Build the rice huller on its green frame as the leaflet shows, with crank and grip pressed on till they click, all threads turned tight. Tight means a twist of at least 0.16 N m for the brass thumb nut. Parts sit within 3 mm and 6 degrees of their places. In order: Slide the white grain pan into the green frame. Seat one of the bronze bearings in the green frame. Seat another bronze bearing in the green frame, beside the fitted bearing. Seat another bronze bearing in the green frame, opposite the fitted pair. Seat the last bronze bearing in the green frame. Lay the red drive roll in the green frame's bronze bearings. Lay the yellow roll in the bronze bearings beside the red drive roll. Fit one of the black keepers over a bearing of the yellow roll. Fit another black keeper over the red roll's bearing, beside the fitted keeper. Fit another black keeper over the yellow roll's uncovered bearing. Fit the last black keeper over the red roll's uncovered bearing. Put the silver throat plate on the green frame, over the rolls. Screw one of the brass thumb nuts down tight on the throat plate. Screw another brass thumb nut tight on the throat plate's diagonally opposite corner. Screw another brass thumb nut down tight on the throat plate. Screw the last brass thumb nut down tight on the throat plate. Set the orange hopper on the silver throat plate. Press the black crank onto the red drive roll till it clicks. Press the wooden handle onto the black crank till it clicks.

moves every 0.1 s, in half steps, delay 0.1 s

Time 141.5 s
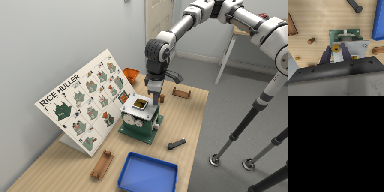C544 R510618364502600500505500400032e572542426

R500500500498382500500
R500500500498382500500
R500500500496382499500
R500500500498380500500
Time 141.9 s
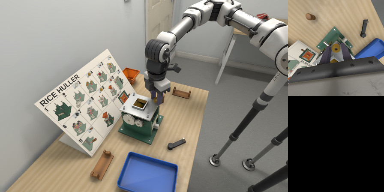C544 R510618364502600500578498438032e572545427

R500500500498380502500
R500500500498382502500
R500500500498382500500
R500500500498382500500
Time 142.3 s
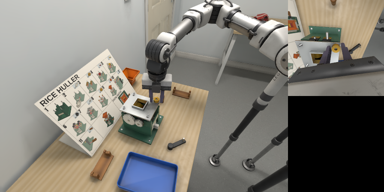C544 R510618365502600500598498517032e572547427

R500500500496382499500
R500500500496382499500
R500500500498382500500
R500500500498380500500
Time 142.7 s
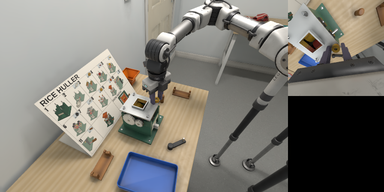C544 R510618365502600500553499585032e572549427

R500500500498380500500
R500500500498382502500
R500500500498390502468
R500500500498428500500
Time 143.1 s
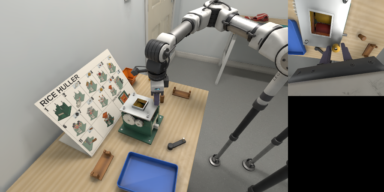C544 R510618364502600500473500596032e572551428

hold
hold
R500500500500500500500
hold
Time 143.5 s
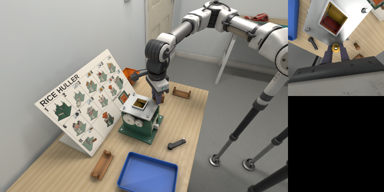C544 R510618364502600500461501592023e572551428

R500500500500508500500
R500500500502546500500e502504502
R500500500502590500500
R500500500502614500500
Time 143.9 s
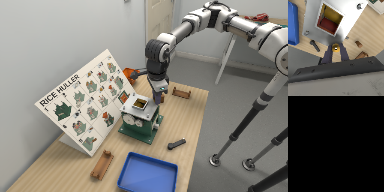C544 R510618364502600499502501600023e572552428

R500500502504618499500
R500500502504618499500
R500500502504618499500
R500500502504620499500
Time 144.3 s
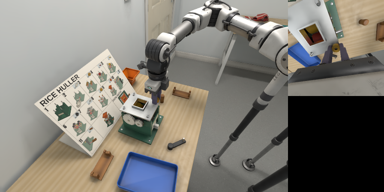C544 R510618364502600499568500573023e572550428

R500500502505620497500
R500500502505618497500
R500500502505618497500
R502500502505618497500e495490495
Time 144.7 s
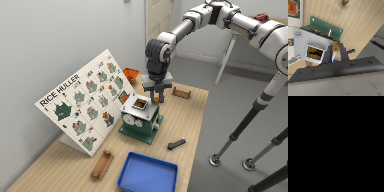C544 R510618364501600499599499486023e572547427

R502500502505620497500
R502500502505620497500
R502500502505618497500
R502500502504618499500
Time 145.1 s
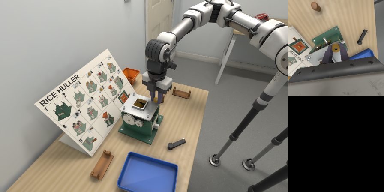C544 R510618364501600500564499423023e572544427

R502500502504618499500
R502500500502620498500
R502500500504620499500
R502500500505618497500
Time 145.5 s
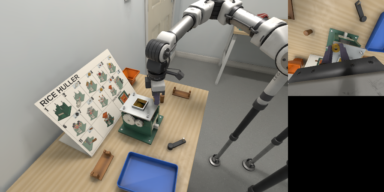C544 R510618364501600500474500403023e572540426

R502500500505618497500
R502500500504618499500e497484493
R502500500504618499500
R502500500504620499500
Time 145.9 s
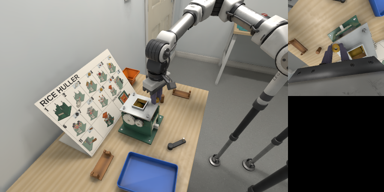C544 R510618365501600500416501446023e572537425

R502500500505620497500
R502500500503618496500
R500498500503610496510
R500498500502572498509
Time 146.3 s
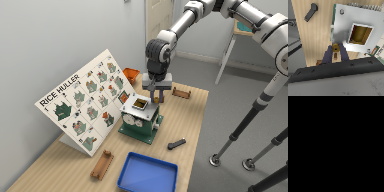C544 R510618365501600500405501532023e571532423

R500498500502530498500
hold
R500500500
hold
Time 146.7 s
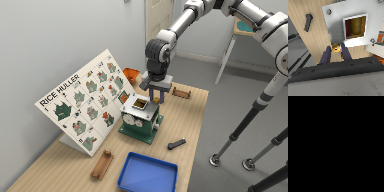C544 R510618365502600501407501538032e571530422

hold
R500500500498452500500
R500500500498406500500
R500500500498384500500
R500500500498382500500e500530510
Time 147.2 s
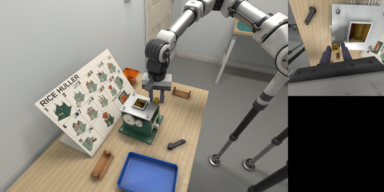C544 R510618364502600500401502486032e571533423

R500502500496380499500
R500500500496380501500
R500500500498382502500
R500500500498382502500
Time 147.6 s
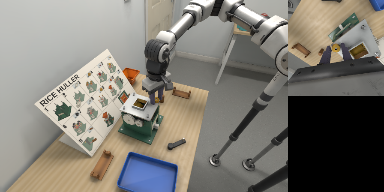C544 R510618365502600500445501416032e572539425

R500500500498382500500
R500500500498382500500
R500500500498382500500
R500500500498382500500
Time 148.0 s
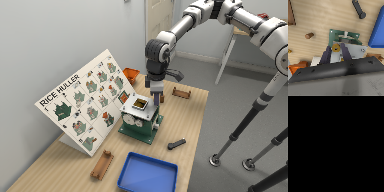C544 R510618364502600500516500401032e571542426

R500500500498380502500
R500500500496380501500
R500500500496382499500
R500500502498382500500
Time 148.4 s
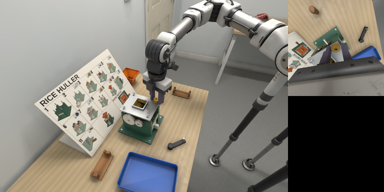C544 R510618364502600500584498446032e572545427

R500500500498382500500
R500500500498382500500
R500500500498382500500
R500500500498380502500
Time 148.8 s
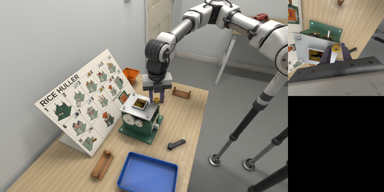C544 R510618365502600501593498537032e571548427

R500500500496380501500
R500500500496382499500e500520502
R500500500498382500500
R500500500498382500500
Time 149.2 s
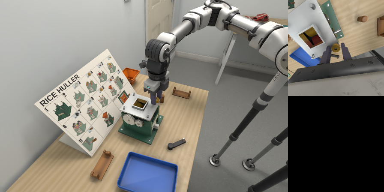C544 R510618365502600500533499594032e572551428

R500500500498382500500
R500500500498390500468
R500500500498428502500
R500500500500470500500
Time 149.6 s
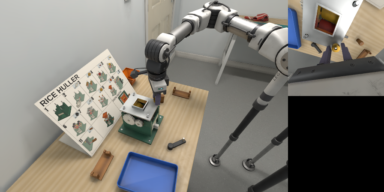C544 R510618365502600500466501594030e572552428

hold
R500500500500508500500
R500500500500548500500
R500500500502590500500
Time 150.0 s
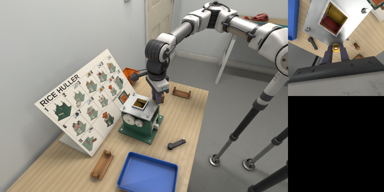C544 R510618364502600500465501594023e572552428

R500500500502614500500
R500500502504618499500
R500500502504618499500
R500500502504618499500e495492495
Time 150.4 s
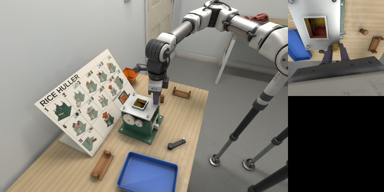C544 R510618364502600499542500591023e572550428

R500500502504620499500
R500500502504620499500
R500500502505618497500
R500500502505618497500
